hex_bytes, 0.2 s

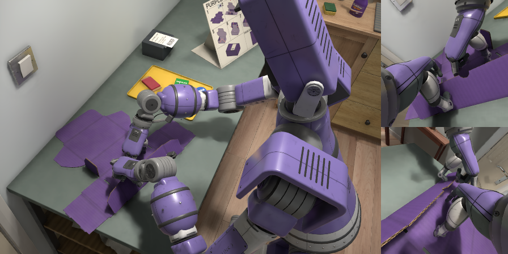R -110 977 691, -2 100 1, -42 0 -91, 57, tips 14 -2 125, 15 96 126, 6 44 71, -10 41 63. L -136 954 605, -16 98 8, 87 18 -46, 30, tips 16 -16 107, 16 -78 107, 6 -45 76, -10 -41 66. Base. Camera 994, 6 75 66, 100 -8 0

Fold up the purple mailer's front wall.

8008008008008008006928008008008008008008008008008007FE8108027FB81E800800800B25800800800800800800800800800800800800800800800
